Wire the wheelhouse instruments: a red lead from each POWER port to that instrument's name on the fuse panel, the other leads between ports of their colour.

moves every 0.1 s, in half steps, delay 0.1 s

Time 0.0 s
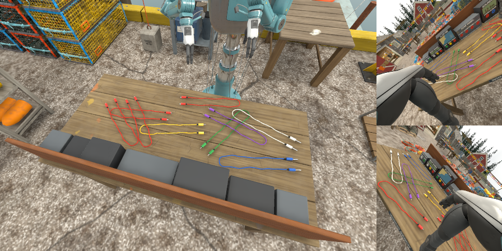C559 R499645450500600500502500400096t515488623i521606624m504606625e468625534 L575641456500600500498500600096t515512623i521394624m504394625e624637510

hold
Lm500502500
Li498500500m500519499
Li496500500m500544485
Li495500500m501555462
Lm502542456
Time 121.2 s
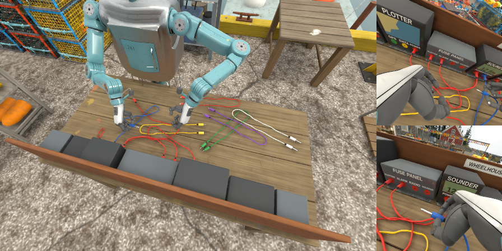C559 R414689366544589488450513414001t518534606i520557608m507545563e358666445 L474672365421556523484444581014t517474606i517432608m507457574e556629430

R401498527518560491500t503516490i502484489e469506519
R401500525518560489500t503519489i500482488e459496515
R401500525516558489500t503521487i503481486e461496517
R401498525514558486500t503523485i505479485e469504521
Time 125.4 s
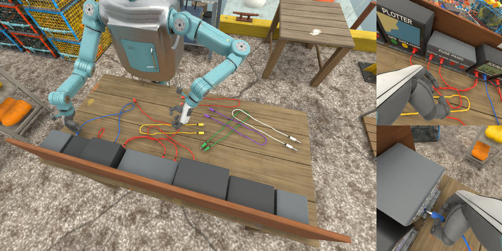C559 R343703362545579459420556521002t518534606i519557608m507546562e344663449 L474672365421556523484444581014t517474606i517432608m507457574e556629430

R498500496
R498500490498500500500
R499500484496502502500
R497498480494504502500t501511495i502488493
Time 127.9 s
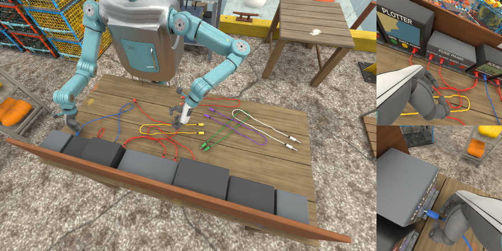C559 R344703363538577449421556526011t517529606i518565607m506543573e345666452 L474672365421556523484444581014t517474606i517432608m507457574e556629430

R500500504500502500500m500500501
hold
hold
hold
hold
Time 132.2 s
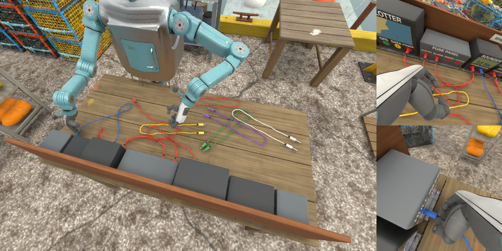C559 R343703361538577449422556527000t517536605i519557606m506543568e345665451 L464676373431563534500453588014t517474606i517432608m507457574e554634428

Rt501487502i498515501m500500504 L406534571472560487500
R500500502i499509501m500500502 L403536573470560489500
R502492504t500497500i500502500m500500505 L405536573470560493500
R504480512 L405536575470560497500
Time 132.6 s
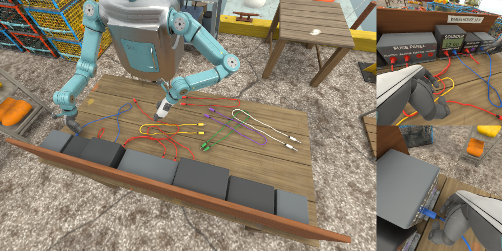C559 R344703361538577449421556527015t517526607i517569608m506543571e345665451 L447683387451575544532469589014t517474606i517432608m507457574e544647423

R507462526500498500500 L405536575468558499500
R509448540498494502500 L405536575468556501500
R502444554492480502500 L405536573470556505500
R494446564486464502500 L408534571472552507500
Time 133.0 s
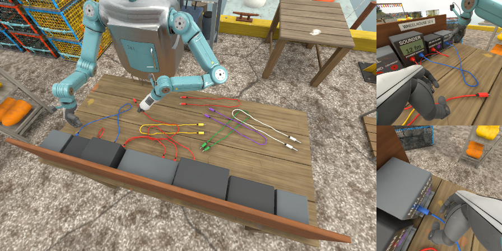C559 R345691371542576450419556517014t517526607i517568608m506543575e342668457 L426693405471586542571491569014t517474606i517432608m507457574e529659419

R486450570482452499500e437506584 L426528558478542507500
R480454569478444499500e431498594 L449518540484530507500
R478456569476442495500 L475510521
R478456569478442493500 L492504508498504502500
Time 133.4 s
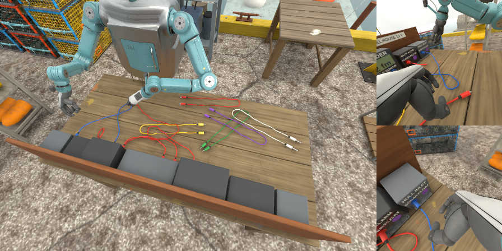C559 R342683385558569457420556481014t517526607i517568608m506543575e328668476 L416696412475589538583500556014t517474606i517432608m507457574e520664418

R478454569478442489500 L500500500
R478456565480444487500
R482464553484454487500
R489474538490466492500
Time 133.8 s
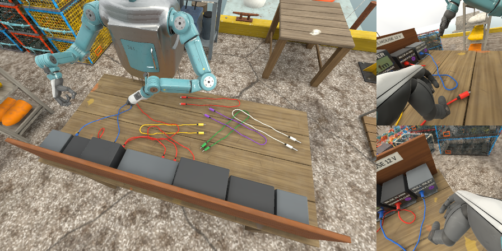C559 R338673400578558476441556442014t517526607i517568608m506543575e320663491 L416696412475589538583500556014t517474606i517432608m507457574e520664418

R495486518494482494500
R498496506
hold
hold
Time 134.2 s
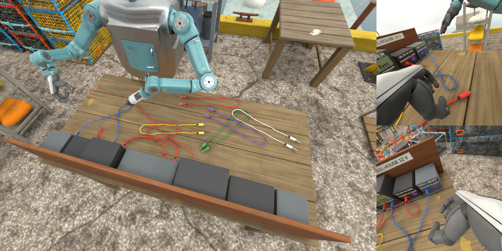C559 R337671402580556479445556438014t517526607i517568608m506543575e320663493 L416696412475589538583500556014t517474606i517432608m507457574e520664418

hold
hold
R500502498
R502502498
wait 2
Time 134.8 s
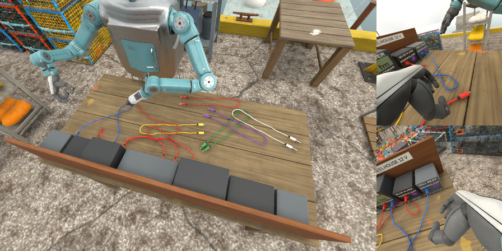C559 R338672401580556479445556438014t517526607i517568608m506543575e320663493 L416696412475589538583500556014t517474606i517432608m507457574e520664418

hold
L492514514t500499500i500502500
L483530527500502500500t501492498i501508497m500500498
L473548543t500498499i500502499m499500500
L466558551498504500500t501491497i501508497m500500498
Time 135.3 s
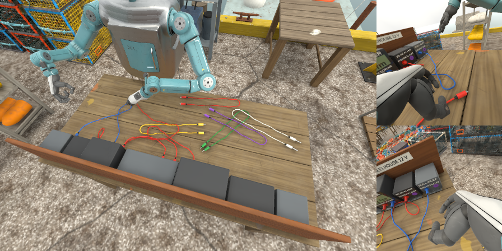C559 R338672401580556479445556439014t517526607i517568608m506543575e320663493 L414700416475589538583500555009t517470605i518436606m507457573e518668422

L470554547t500503501i499498501m500500501
L479542533t500503502
L487528518i499496502
L494518508t500502501
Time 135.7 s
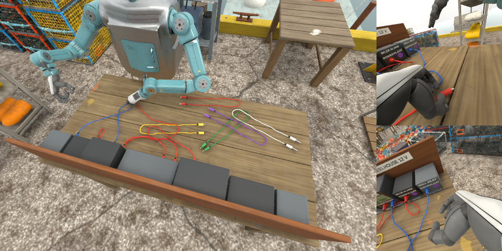C559 R338672401580556479445556439014t517526607i517568608m506543575e320663493 L409711424476589538584500554009t517471606i518436607m506457574e513673427

L500508502
hold
L500500500
hold
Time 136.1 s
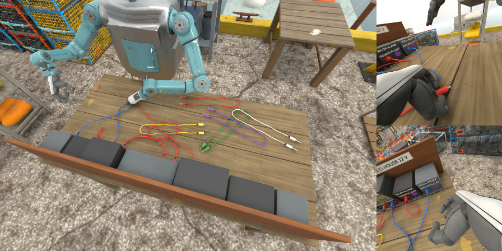C559 R338672401580556479445556439014t517526607i517568608m506543575e320663493 L408712425475589538584500554011t517472606i517435608m506457574e513674427

hold
Lt500495500i500505500
hold
Li500505500
Li500505500
Lt500499500i500505500
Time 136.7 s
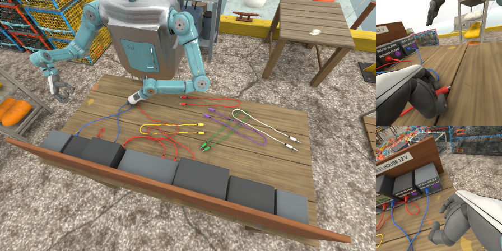C559 R338672401580556479445556439014t517526607i517568608m506543575e320663493 L408712425475589538584500554003t517467607i518440608m506457574e513674427

Lt500501500i500501500
Lt501493495i502508495m500500499
Lt502484490i503515489m500500497
Lt503478486i505520485
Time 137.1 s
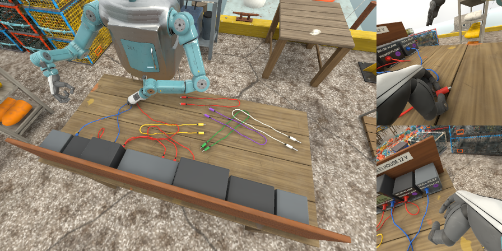C559 R338672401580556479445556439014t517526607i517568608m506543575e320663493 L408712425475589538584500554002t518466606i519443607m506457573e513674427

Lm500500497
L500496500t503477486i504522485m500500497
L500490500t502481489i504519488m500500497e500494490
L502474498t501485492i503516491m500500497
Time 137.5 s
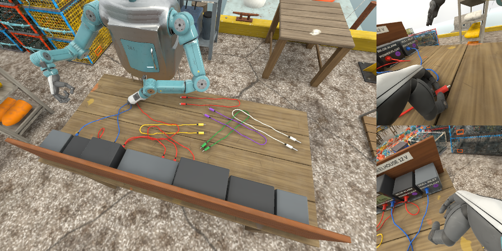C559 R338672401580556479445556439014t517526607i517568608m506543575e320663493 L408711425475589538584500554000t518465606i518443608m507457569e513673427

L502452496t501489494i502512493m500500497
L504442494t501490495i502511494m500500497
L504446494m500500497
L502462496
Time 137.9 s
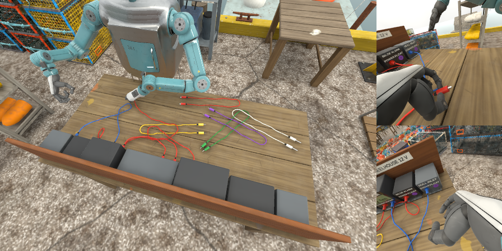C559 R338672401580556479445556438014t517526607i517568608m506543575e320663493 L409702424475589538584501554001t517466606i522443608m507457566e513671423

Lm500499498
hold
L500500500
hold
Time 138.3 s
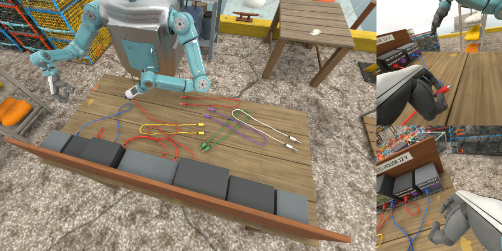C559 R338672401580556479445556439014t517526607i517568608m506543575e320663493 L409699424475589538584500554001t517466606i519443608m507456563e513670422

L500498498500498498500
L504494488502488496500
L511486474502474494500
L519480457504458490500
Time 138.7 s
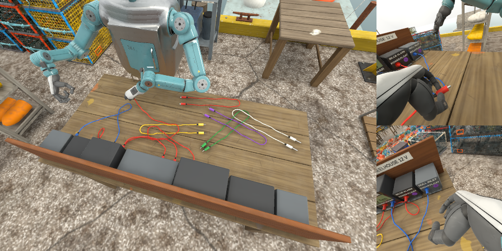C559 R338672401580556479445556438014t517526607i517568608m506543575e320663493 L411697420474590536576497564001t518466606i519443608m507456563e513671423

L526472443506444486500
L528470437509438484500t502488494i501512493m500499499
L526470435508436486500t502486492i502514491
L526474435510436488500t503483490i502516488
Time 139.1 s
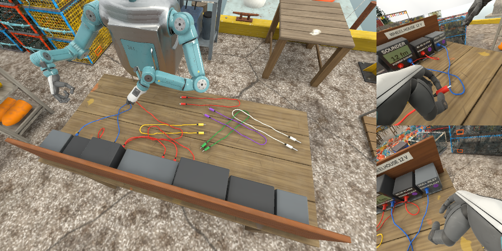C559 R338672401580556479445556439014t517526607i517568608m506543575e320663493 L416690406468590529540486591002t517466606i521443608m507455562e510672423

L526482437512436488500t503481488i500518486
L528490437514436490500t504479487i504520485e468500491
L526496437514436492500t503477485i505521483e468500489
L526500435516438495500t503479487i505520485
